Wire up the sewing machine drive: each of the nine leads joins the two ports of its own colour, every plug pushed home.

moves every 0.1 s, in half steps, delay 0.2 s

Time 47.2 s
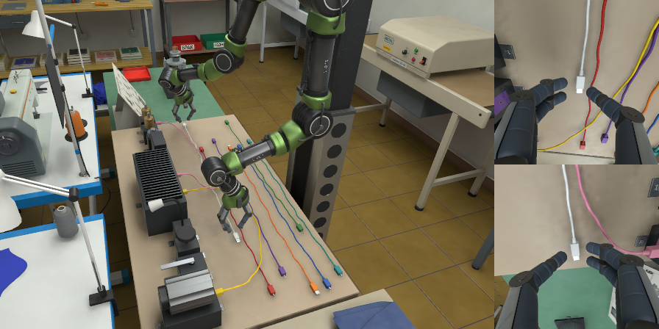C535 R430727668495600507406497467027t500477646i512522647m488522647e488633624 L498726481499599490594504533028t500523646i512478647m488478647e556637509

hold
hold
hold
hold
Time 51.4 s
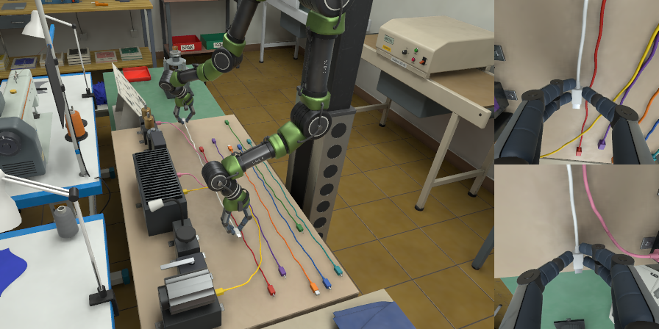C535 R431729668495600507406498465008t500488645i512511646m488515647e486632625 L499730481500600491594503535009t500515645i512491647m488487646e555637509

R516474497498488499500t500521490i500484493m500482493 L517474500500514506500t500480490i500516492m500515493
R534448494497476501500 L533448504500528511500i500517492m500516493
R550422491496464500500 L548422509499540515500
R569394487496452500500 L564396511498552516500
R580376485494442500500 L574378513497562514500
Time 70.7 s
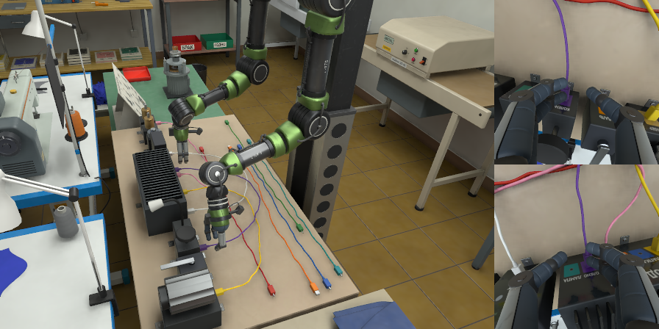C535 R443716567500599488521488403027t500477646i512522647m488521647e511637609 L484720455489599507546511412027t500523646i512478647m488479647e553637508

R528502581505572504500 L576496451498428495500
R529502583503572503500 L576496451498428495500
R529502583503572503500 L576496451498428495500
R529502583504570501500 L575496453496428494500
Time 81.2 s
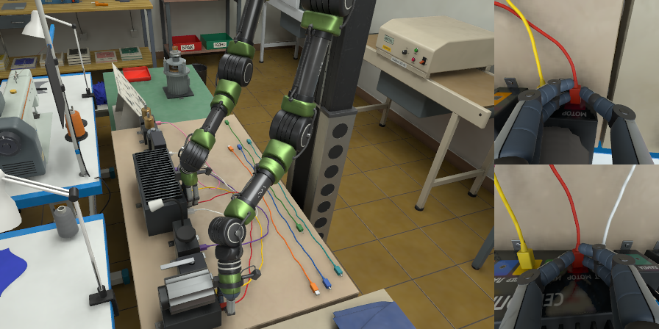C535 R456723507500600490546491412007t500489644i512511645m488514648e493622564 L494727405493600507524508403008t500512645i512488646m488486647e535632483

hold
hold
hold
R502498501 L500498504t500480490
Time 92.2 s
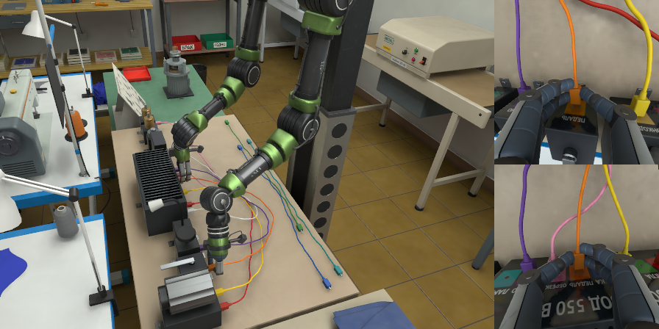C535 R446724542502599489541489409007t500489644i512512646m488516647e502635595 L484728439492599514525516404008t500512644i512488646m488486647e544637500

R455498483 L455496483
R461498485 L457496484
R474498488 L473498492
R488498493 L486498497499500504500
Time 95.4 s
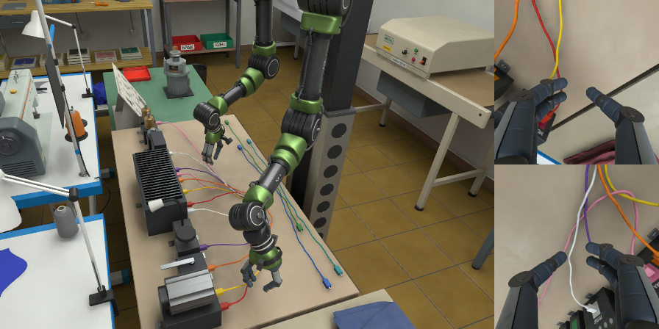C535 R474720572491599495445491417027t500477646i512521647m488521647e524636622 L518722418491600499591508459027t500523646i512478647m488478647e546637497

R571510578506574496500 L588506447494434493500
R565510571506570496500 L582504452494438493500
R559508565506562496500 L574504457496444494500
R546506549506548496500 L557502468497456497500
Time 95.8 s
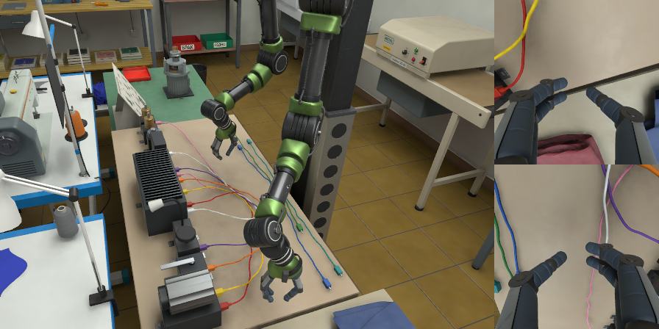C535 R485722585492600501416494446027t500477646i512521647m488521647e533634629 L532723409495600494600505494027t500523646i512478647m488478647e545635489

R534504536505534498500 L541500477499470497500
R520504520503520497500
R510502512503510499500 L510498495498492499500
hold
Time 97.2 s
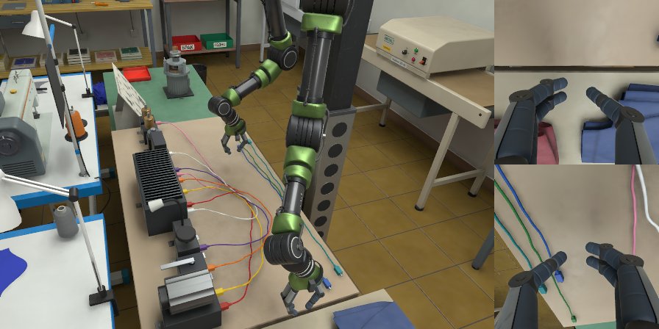C535 R494724596496600509403498475027t500477646i512521647m488521647e543631635 L546725404500600492597502525027t500523646i512478647m488478647e547633483

B467459520
B473466517
B482478512
B492491505
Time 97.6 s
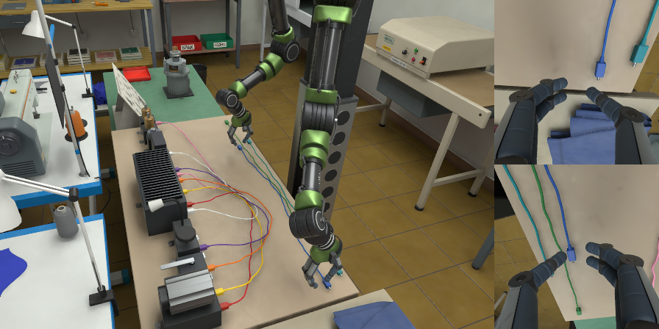C535 R501724616495600507405497470027t500477646i512521647m488521647e546631656 L564723428500600491595503531027t500523646i512478647m488478647e559633505

hold
hold
hold
hold
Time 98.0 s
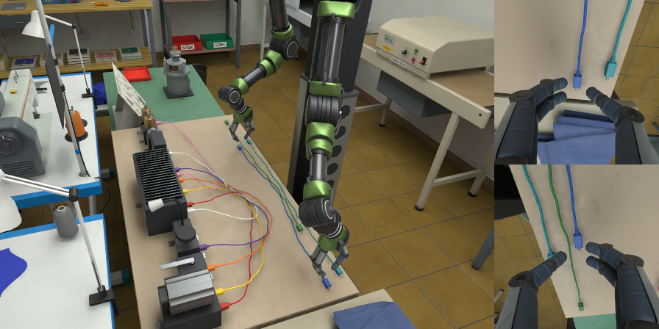C535 R502724622495600507405498467027t500477646i512521647m488521647e546631663 L569724435500600491594503533027t500523646i512478647m488478647e563633511

hold
hold
hold
hold
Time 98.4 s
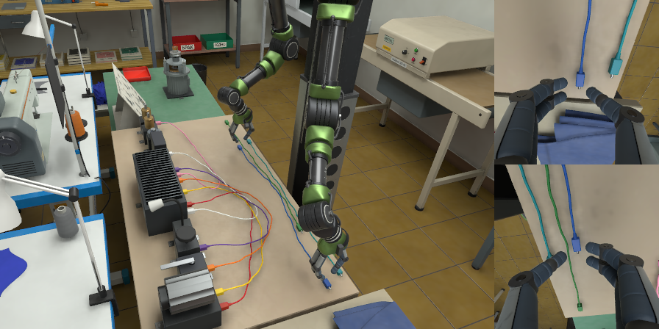C535 R502724620495600508405498468027t500477646i512521647m488521647e547631662 L568724433501600491594502533027t500523646i512478647m488478647e563633511

hold
hold
hold
hold
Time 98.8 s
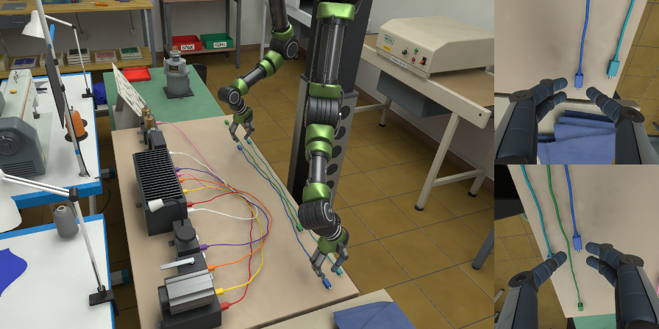C535 R502724621495600508405498468027t500477646i512521647m488521647e546631662 L569724434501600491594502533027t500523646i512478647m488478647e563633511

hold
R500514500500496500500 L501512503
R499530497498494499500 L503528503500498500500
R498552495497492501500 L503550503
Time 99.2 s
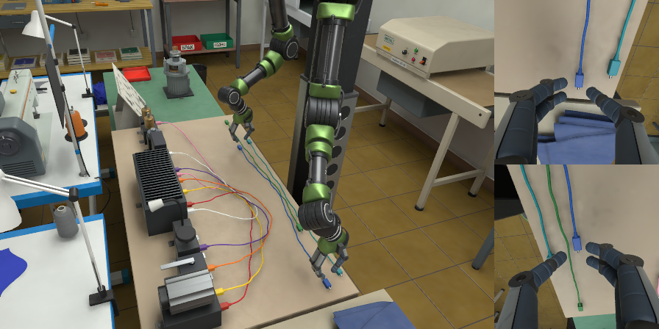C535 R502724621495600508405498468027t500477646i512521647m488521647e546631662 L569724434501600491594502533027t500523646i512478647m488478647e563633511

R498564495497490501500t500505500i500495500m500494500 L503562503t500496500i500504500m500505500
R498560495 L503556503t500495500i500505500
R501544498t500505500i500495500m500494500 L503540503t500495500i500505500m500506500
R500526500t500505500i500494500m500493500 L501522503t500495500i500505500m500506500
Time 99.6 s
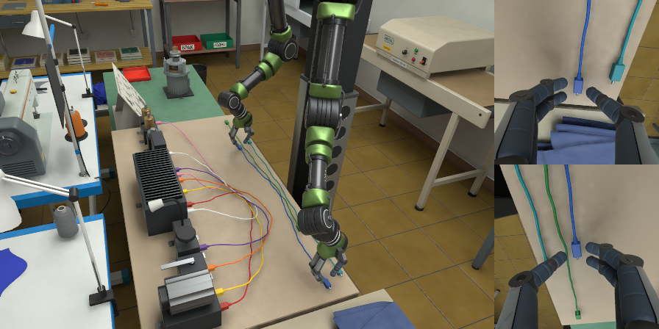C535 R501730620495600507407497464025t500478646i512521647m488520647e544632661 L569730434501600491594502533026t500522646i512479647m488479647e562631507

Rt500505500i500495500m500494500 L500512504t500495500i500505500m500506500
R501506503t500506500i500494500 Lt500495500i500505500m500506500
Rt500500499i500494500m500499499 Lt500500499i500505500m500501499
Rt500499500i500494500 Lt500498500i500501500m500503499
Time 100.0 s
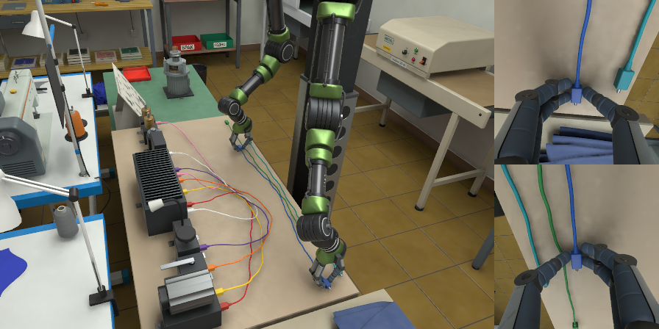C535 R501735619494600506407497462013t500484646i512514647m488513648e541633659 L569736434501600491594502534014t500516646i512485647m488486647e562630503

Rt500503499i500498499m500495498 Lt500494498i500503499m500506498
Rt500508498i500496498m500492498 Lt500490496i500505498m500509497
Rt500512496i500494497m500489497 Lt500488495i500507497m500510496
R501500503t500513495i500492497m500489496 L501498503i500507497
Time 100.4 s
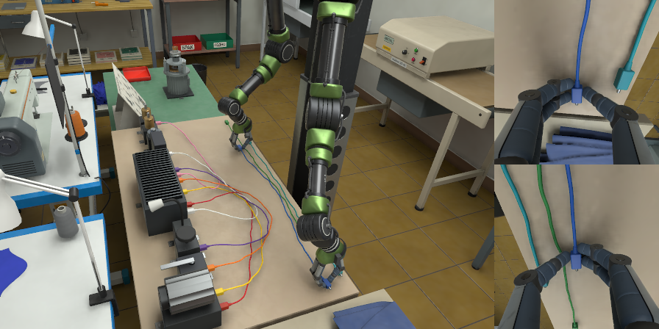C535 R501735619494600506407497462011t500483646i512510647m488513647e541633659 L569736434501600491594502534012t500516646i512487647m488487647e562630503

R499496502 L501492503
R499484502 L501482503
R499472502 L501472503
R501464503 L501464503t500493498i500504499m500507498
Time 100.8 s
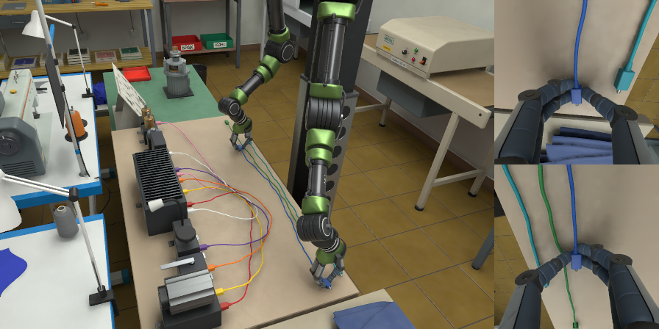C535 R501736619494600506407497462008t500485645i512509646m488512647e541633659 L569736434501600491594502534009t500514645i512488646m488487647e562630503

R501464503 L501462503
R501474503 L501470503
Li500505498
hold
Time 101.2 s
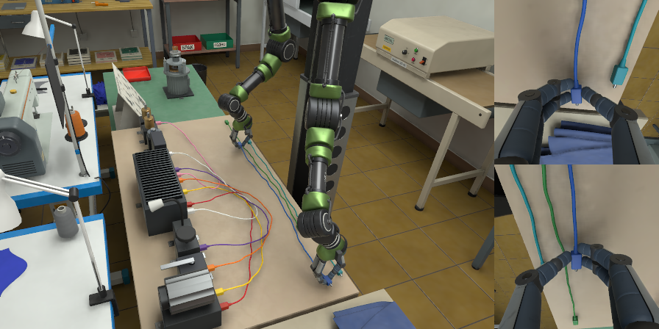C535 R501731619494600506407497462008t500485645i512509647m488512647e543632661 L569731434501600491594502533010t500514645i512488646m488487647e563631507

hold
hold
R494496504500496500500t500514495i500491496m500487495 L490494509499504502500t500491497i500506498m500509497
R485494507500490500500t500520491i500486493m500482492 L479490522499508502500t500486494i500510496m500513495
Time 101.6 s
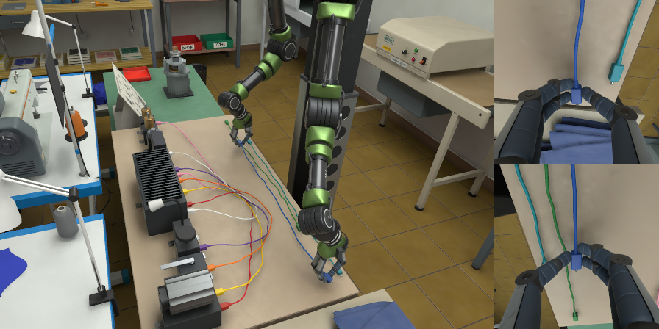C535 R501729620494600506407497462008t500485645i512509647m488512647e544632661 L569729434501600491594502533010t500514645i512488646m488487647e563632508

R466488511498480499500t500521490i500485493m500481492 L455482545501518503500
R449482517497472501500t500521490m500481491 L433474567501528503500t500486494i500511496
R432476522496462500500i500485493 L408464587501540503500
R420472526496454500500 L393458605503548503500t500485493i500511495m500514494
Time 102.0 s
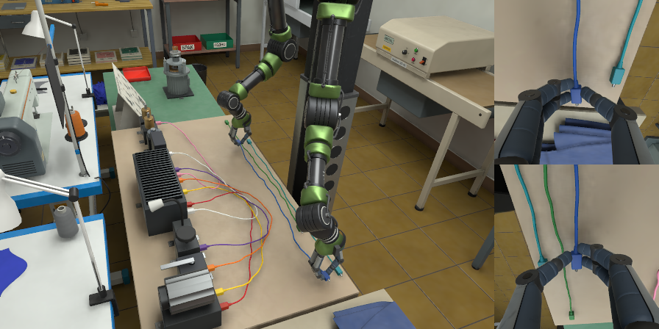C535 R499728620494600506409497458007t500486645i512509646m488512648e544632660 L566728437500600491595503530009t500513645i512488646m488487647e563633512

R412470529497450501500 L383456614503552503500t500483492i500513494m500516493
R410472530497448501500 L379458619503554503500t500481491i500514494m500518492
R410476530497446501500 L376466620504554506500t500480490i500515493
R406482529497444501500 L376474620504554506500
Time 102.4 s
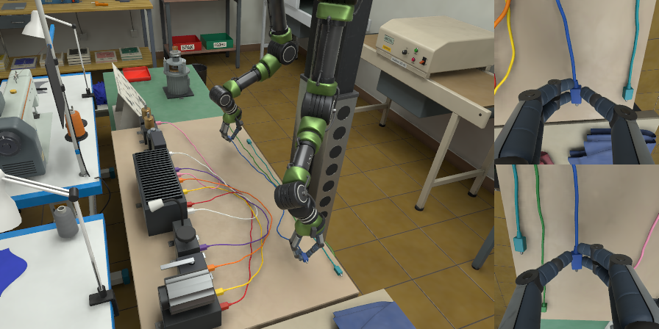C535 R488724623493600501421495439007t500486645i512509646m488512648e544633655 L551722451497600493600504507008t500513645i512488646m488487647e563637530

R408490530497444501500 L376484620504556506500
R406494529497444501500 L374492622504556506500
R406498529497444501500 L374498622504556506500
R406498529496444500500 L372500621504556506500
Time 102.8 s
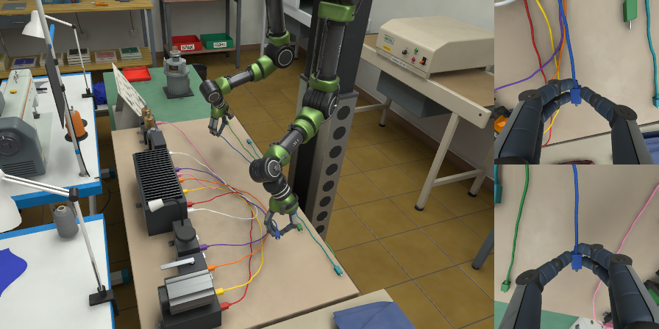C535 R473721628493600497442494419007t500486645i512509646m488512648e540635649 L531718470494600496597505478008t500512644i512488646m488487647e568637541

R405498531495446502500 L372500621504556506500
R407498532495446502500 L371500623505556504500
R406498529497446503500 L371500623507556505500
R406498529497444501500 L371500623507556505500
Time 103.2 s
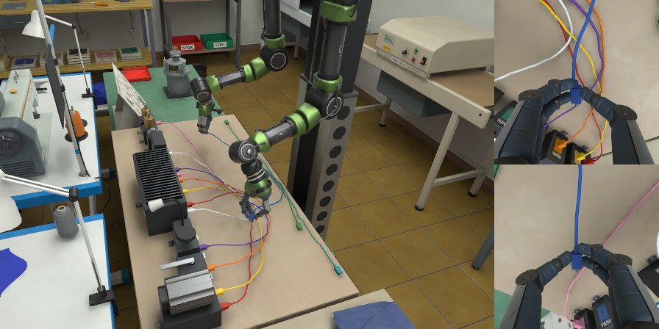C535 R458721632494600493468491406007t500486645i512509646m488512648e534636644 L511717488491600500586508450008t500512644i512488646m488487647e571637542

R406498529497444501500 L371500623506556507500
R406500529497444501500 L369500622504556506500
R406500529497446503500 L371502623504556506500
R406502529497446503500 L372504621504556506500
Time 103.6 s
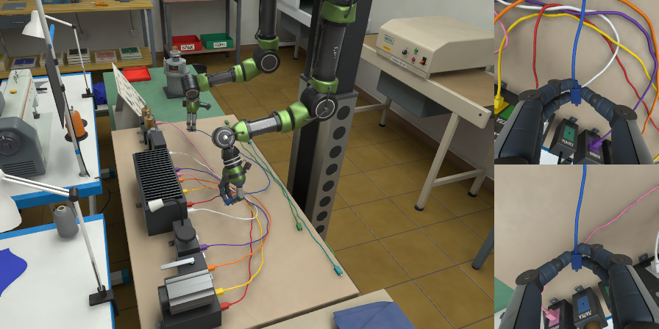C535 R443721636497599489498489401007t500486645i512509646m488512648e525637640 L491717507490599505568511427008t500512644i512488646m488487647e565637539

R413508527497450503500 L382510612505552504500
R424516525497456503500 L395516600505546504500
R444520518497466501500 L421520575503534503500
R464522512497478501500 L449520551503522503500
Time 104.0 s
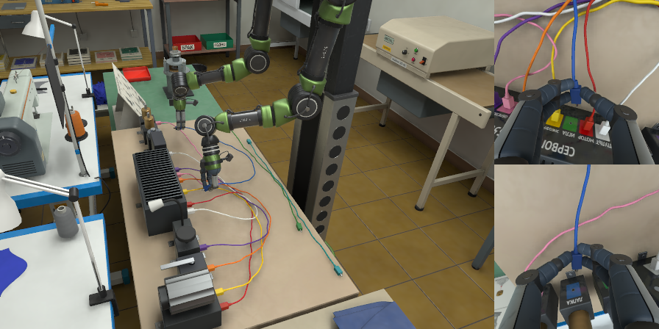C535 R428722640500599486526486405007t500486645i512509646m488512648e515637639 L471718526490599510543513411008t500512644i512488646m488487647e552636539

L474516529
R493506502499494502500 L489508511
hold
hold
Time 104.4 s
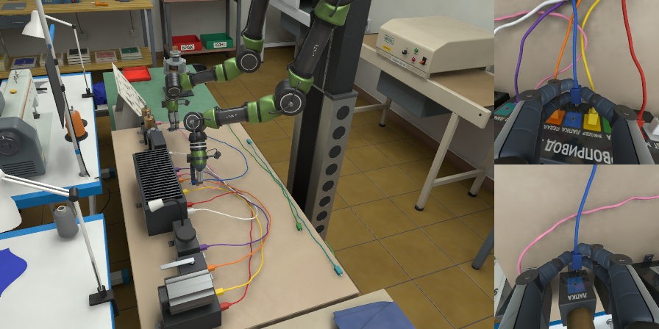C535 R420725643502599484541485410007t500486645i512509646m488512648e508636639 L460722536491599513529515405008t500512644i512488646m488487647e542634541

hold
hold
hold
hold
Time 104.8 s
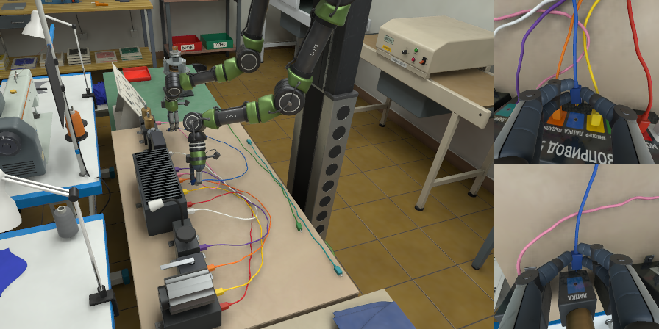C535 R420726643502599484542485410007t500486645i512509646m488512648e507636639 L460722536491599513528515405008t500512644i512488646m488487647e541634541

R504498500 L504498500
hold
hold
R503498499
hold
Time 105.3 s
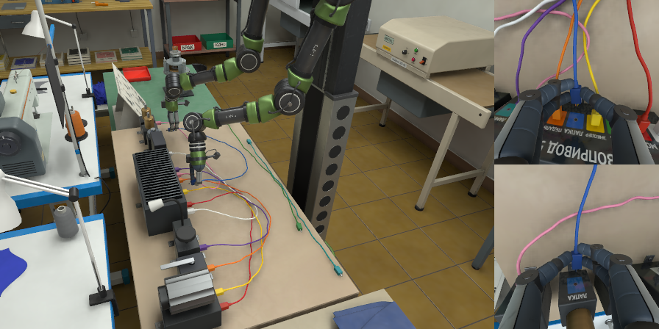C535 R420726643501599484542485410007t500486645i512509646m488512648e508636639 L460722536490599513528515405008t500512644i512488646m488487647e541634541

hold
R499500497 L497500497500504500500
R491502497502500501500 L489502494500506500500
R479504492503500503500 L476506491497510501500
R468506488505500504500 L464508487497512501500
R464506487505500504500 L463510486496510500500
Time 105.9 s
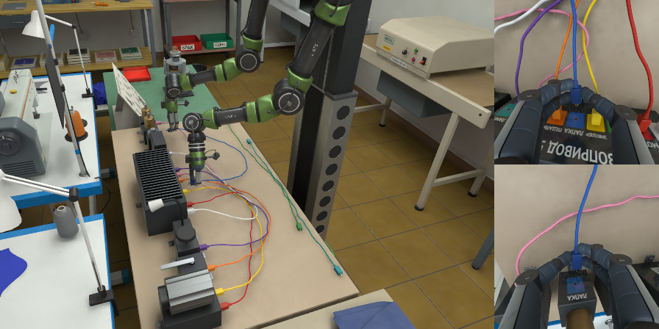C535 R420726643501599485542486410007t500486645i512509646m488512648e507636639 L459722536491599513526515405008t500512644i512488646m488487647e541633541

R468506488 L464506487497508501500
R476502491 L474504490497506501500
R483500494501500503500 L480500490
R485498494 L486498493
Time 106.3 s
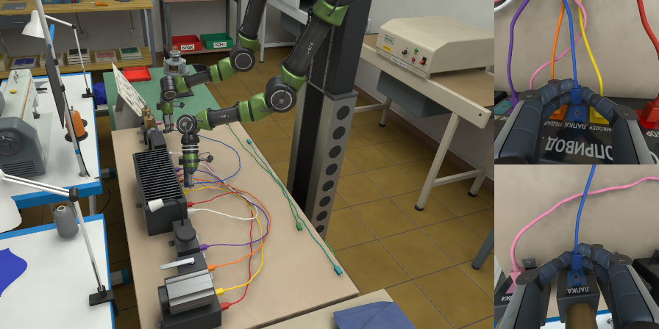C535 R414727641500599487542488410007t500486645i512509646m488512648e502635638 L453724534491599512521514403008t500512644i512488646m488487647e534631541

R488498493 L488498493
R486498493 L488498493
R484498492 L484498492
R476498489 L476500489
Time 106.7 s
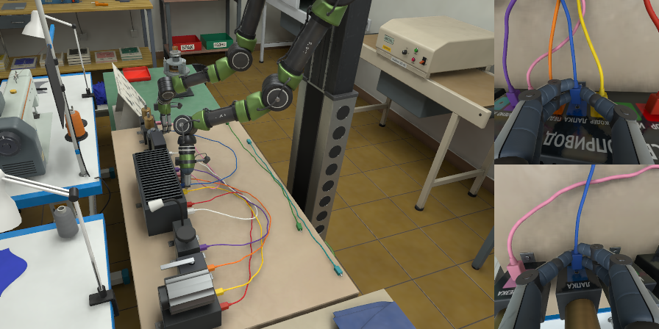C535 R411727640499599487542489410007t500486645i512509646m488512648e499635638 L450724533491599512520513403008t500512644i512488646m488487647e531630541

R466496487 L469498486
R459496485 L461498485
R455496483 L457498484
R455496483 L454498485
